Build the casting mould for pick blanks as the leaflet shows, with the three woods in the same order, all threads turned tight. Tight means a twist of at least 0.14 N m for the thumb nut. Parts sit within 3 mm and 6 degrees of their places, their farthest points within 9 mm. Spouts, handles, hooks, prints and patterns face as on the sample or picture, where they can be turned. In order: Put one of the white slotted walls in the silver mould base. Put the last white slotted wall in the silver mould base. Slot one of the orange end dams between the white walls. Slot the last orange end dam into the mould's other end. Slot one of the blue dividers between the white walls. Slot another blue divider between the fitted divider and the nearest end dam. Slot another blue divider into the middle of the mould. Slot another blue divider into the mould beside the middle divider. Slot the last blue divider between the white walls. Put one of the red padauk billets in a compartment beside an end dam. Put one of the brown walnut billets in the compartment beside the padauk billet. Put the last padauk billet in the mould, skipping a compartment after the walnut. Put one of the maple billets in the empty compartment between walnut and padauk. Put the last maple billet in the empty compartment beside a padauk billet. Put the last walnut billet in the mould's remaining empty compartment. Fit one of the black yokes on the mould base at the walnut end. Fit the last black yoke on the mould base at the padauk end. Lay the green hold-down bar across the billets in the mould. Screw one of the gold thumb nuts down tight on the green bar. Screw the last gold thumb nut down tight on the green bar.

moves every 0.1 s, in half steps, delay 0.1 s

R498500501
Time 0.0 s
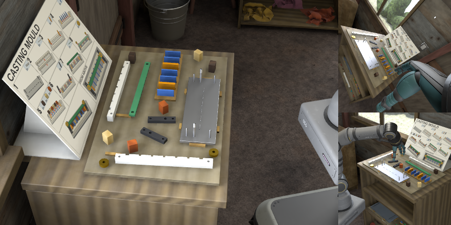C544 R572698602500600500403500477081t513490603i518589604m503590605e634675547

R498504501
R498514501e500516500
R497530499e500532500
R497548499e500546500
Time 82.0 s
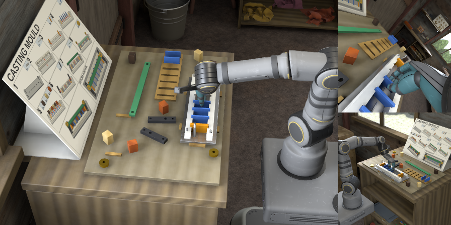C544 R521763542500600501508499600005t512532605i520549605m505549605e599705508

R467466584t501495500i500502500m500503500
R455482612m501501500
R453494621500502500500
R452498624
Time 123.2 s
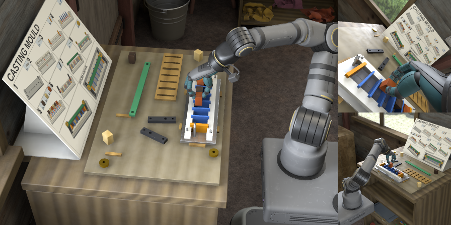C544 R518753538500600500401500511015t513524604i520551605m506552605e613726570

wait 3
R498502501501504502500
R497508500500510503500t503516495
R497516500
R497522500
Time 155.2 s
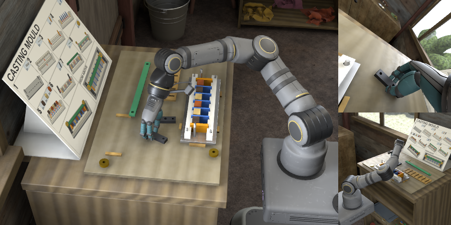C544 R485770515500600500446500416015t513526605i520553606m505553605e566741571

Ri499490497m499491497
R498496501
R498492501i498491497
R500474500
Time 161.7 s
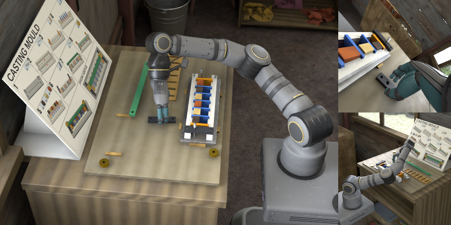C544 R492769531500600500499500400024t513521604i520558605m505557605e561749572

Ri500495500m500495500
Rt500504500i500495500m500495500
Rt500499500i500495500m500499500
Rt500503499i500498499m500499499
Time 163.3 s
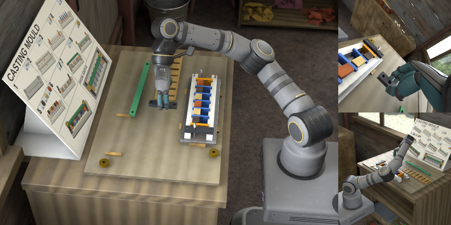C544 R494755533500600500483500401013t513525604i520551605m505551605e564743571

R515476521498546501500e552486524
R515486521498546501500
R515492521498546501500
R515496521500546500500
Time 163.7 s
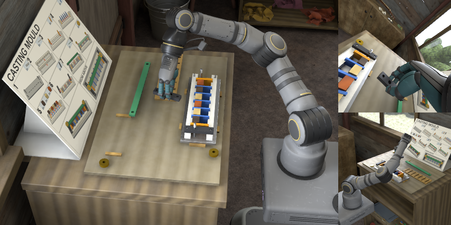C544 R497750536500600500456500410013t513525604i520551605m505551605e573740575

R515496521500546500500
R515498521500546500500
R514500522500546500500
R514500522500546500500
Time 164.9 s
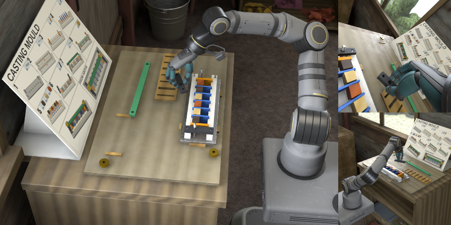C544 R505750548500600500403500476013t513525604i520551605m505551605e602728573

R515500521500546500500
R513498521500546500500
R514498522500546500500
R514500522502546499500
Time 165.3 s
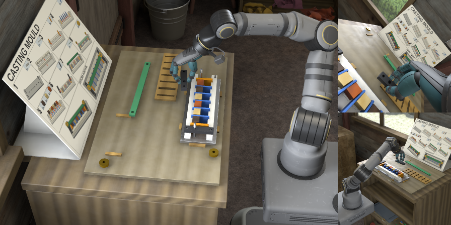C544 R508750551499600500400499505013t513525604i520551605m505551605e609723567

R515500521500546500500
R514500519500546500500
R514500519500546500500
R514500522502546499500
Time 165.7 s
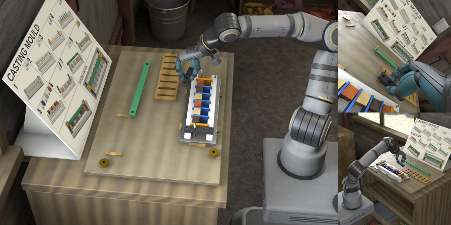C544 R510750555500600500406500533013t513525604i520551605m505551605e612718560

R515500521500546500500
R515500521500546500500
R514498519500546500500
R514498522502546499500
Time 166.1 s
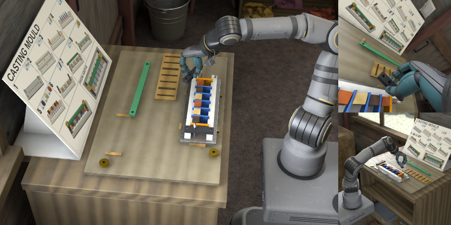C544 R513750559499600500419500558013t513525604i520551605m505551605e614714554

R513498521500546500500
R514500522500546500500
R514500522500546500500
R514500522500546500500
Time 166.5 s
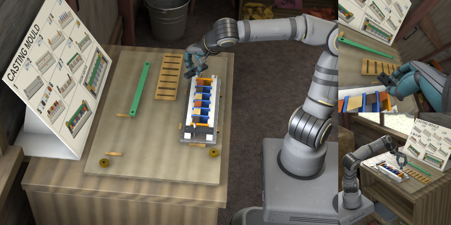C544 R516750563500600500439500579013t513525604i520551605m505551605e612711548

R514500519500546500500
R514500519500548500500
R515500521502548499500t502515495i498492497m500493497
R514500522502546499500
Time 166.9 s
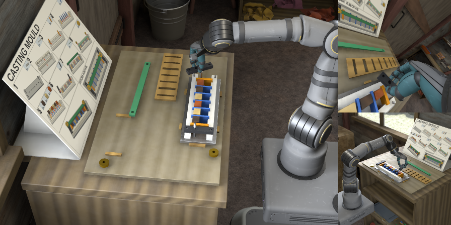C544 R519750566499600500464500593013t513525604i520551605m505551605e609708543

R514500522500546500500
R513500521500546500500
R514502519500544500500
R512510516500536500500
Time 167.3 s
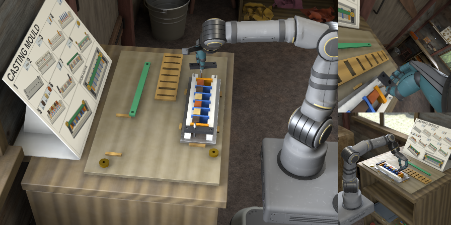C544 R521750570500600500493500600013t513525604i519551605m505551605e604706538

R509520513500524500500
R504518509500514500500
hold
hold
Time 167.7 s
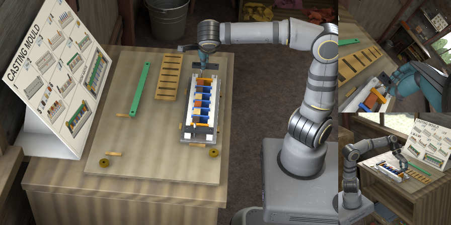C544 R523752573500600501510500599013t513525604i519551605m505551605e601705535

hold
hold
hold
hold
R497500500
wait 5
Rt500515495
hold
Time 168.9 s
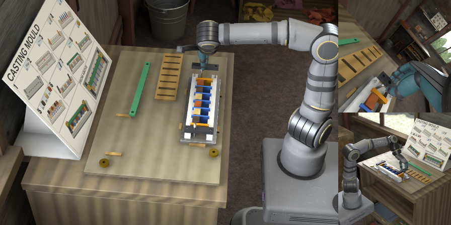C544 R523753572500600500511500599013t513525604i519551605m505551605e601705534

hold
R500506503501496502500
R500510503501494502500e508500501
R500514503501494502500
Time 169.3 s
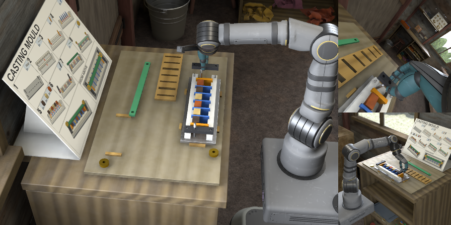C544 R523753573499600501511499599013t512525604i519551605m505551605e601705534

R498512501
R498508501
hold
hold
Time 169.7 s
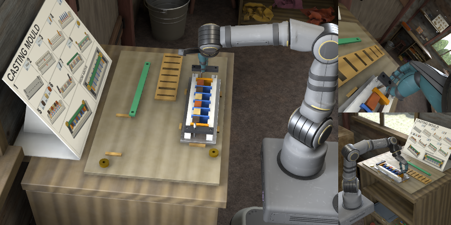C544 R523755573499600501508499600013t512525604i519551605m505551605e602705534

R500500500
hold
R500502500
R498512501502502499500
R498522501502504499500
R498528501502506499500
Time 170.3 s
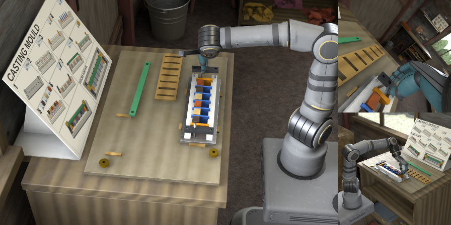C544 R523756573499600502509498600013t512525604i519551605m505551605e602705534

R498526501
R498522501
R498518501
R500512500
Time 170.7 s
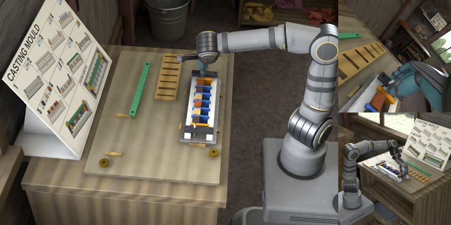C544 R523761573499600502511498599013t512526604i519551605m505551605e600705533

Rt502514496
hold
hold
R498504501t501507499i500495499m500496499
R498502501t499500500i500499500m500499500
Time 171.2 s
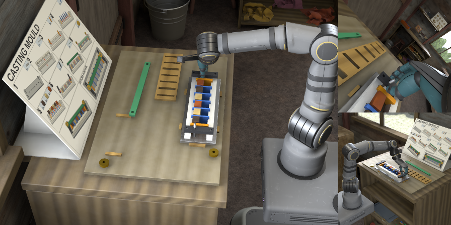C544 R523761573499600502511498599013t513526604i519552605m505552605e600705533

Rt500499500i500501500m500501500
R498498501t500498500i499502500m500502500
R500484500t500498500i500502500m500502500
R500466500t500497500i500503500m500503500
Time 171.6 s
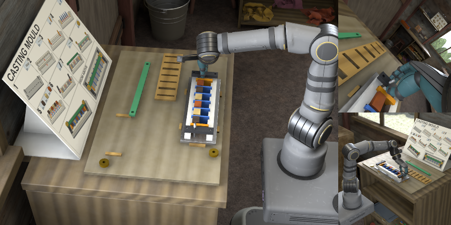C544 R523761573499600502511498599017t513525604i519554606m505554606e600705533

R500456500t500496500i500503500m500503500
R498456501t500497500i500504500m500504500
R498472501
R498486501
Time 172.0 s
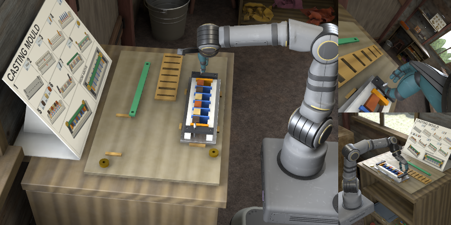C544 R523754573499600502511498599024t512521604i519558606m505558606e601705534

hold
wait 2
Rt500499501i500502500
Rt500492502i499509502m499493495
Rt500482502i497520501m499481481
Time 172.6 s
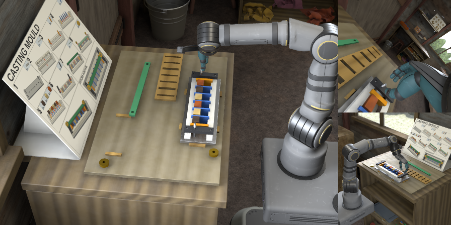C544 R523753573499600502511498599027t512519604i519560606m505558605e601705534

Rt501475499i495525498m499480468
Rt501477497i497520496m499488468
Ri498512497m500495479
Ri497505498m501498491
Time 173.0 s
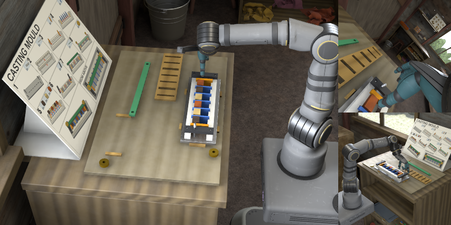C544 R523753573499600502511498599055t513494604i516586605m504537571e601705534

Rm501499495
Rt500499500i498500500m501500496
R498494501t500507501i499493501
R496476501500496500500t500511498i500486494
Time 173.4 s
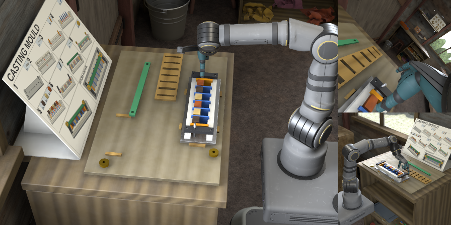C544 R523753573499600502511498599060t513490603i513589604m505536563e601705534

R488458501500490500500t500515492i500484489
R474448502500478500500t500513487i500488487e493498490
R461452504499466498500t500510489i501490493
R454468504499458498500t500510493i501490497
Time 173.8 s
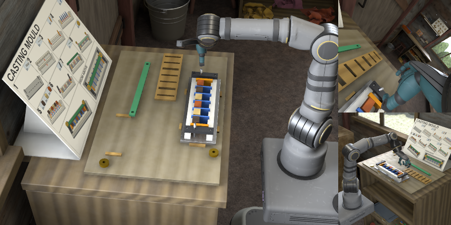C544 R520746573499600502502498600033t513507595i513569593m505536563e600705534

R449482505498456501500t501510497i501494499
R449492505498456501500t500506499i500495500
R449498505498456501500t500503500
R449500505500456500500
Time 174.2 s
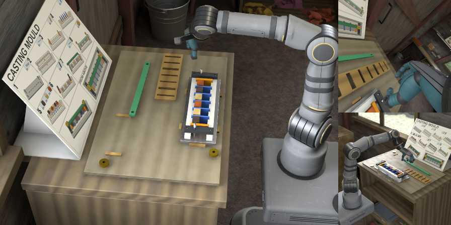C544 R512742574499600501475499597019t514517590i514561592m505536563e598704532

R451500504500456500500
R451500504500456503500t500498500i500499499
R454502504500458503500t500502499i501496498m500500498
R462512506500466503500t500500499i500499500m500501500
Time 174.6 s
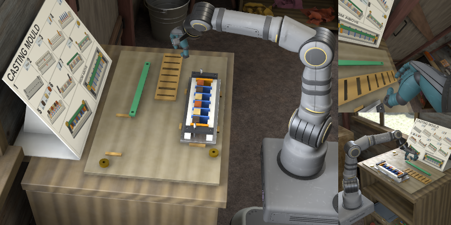C544 R503743574499600500450500587018t513517591i514559591m505536562e593704528

R474518504501476502500t500504499i500497499m500500499e475504469
R486516505t500501501i499503501m500500501e490502493
hold
hold
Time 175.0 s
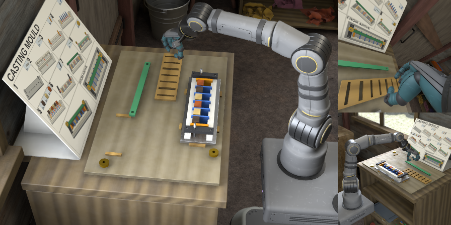C544 R499745575498600500439499579015t513520590i514558591m505537562e588705522

Ri500501500
hold
B500501500
B500510498
B500521496
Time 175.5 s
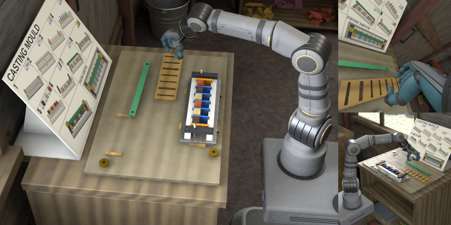C544 R499745575498600500439499579016t513519591i514560591m505537562e588705522

B500527496
B500520497
hold
hold
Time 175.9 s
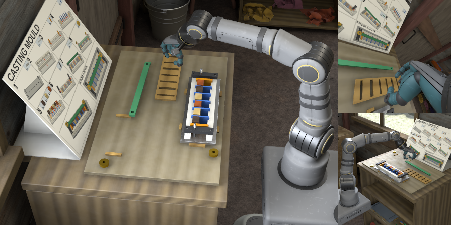C544 R498745566498600500440499580016t513519591i514560591m505537562e588705514

hold
hold
hold
hold
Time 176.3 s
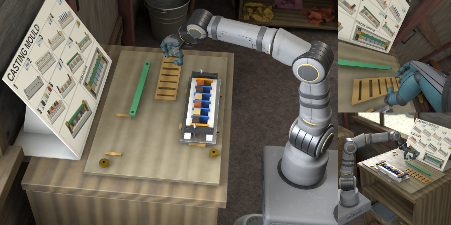C544 R498745567498600500440499580016t513519591i514560591m505537562e588705514

R493484500500494500500
R484468502500486500500
R468468501500474500500
R457480502500462500500
R450492503498456501500
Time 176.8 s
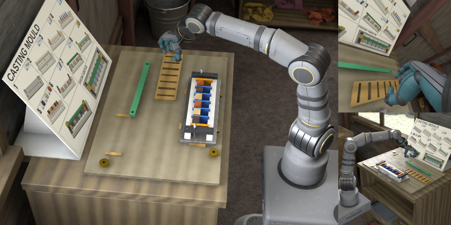C544 R496741567498600500434499575016t513519591i514560591m505537562e584705511

R448498504500454503500
R448500504500454503500e442522506
R447504502500454503500e438526507
R447508502500452503500e436530511
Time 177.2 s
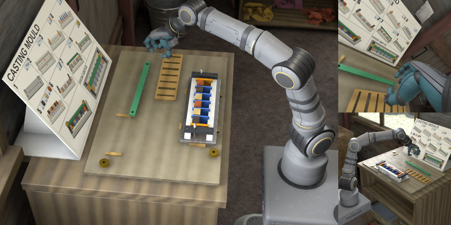C544 R487740568498600499416499554016t513519591i514560591m505537562e574708511

R447516502500452503500e439534518
R450536503500454503500e432542513
R453562500501458502500e426552501
R466590501501470502500e442544486
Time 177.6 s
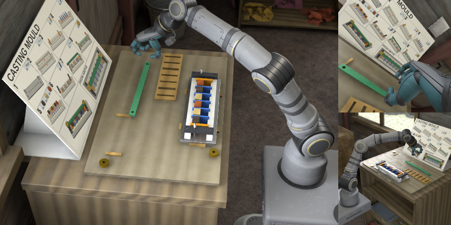C544 R478743568497600498404498528016t513519591i514560591m505537562e562715514

R480606500501482502500e462532476
R493598500e482518479
R500576500e491510484
R501544502
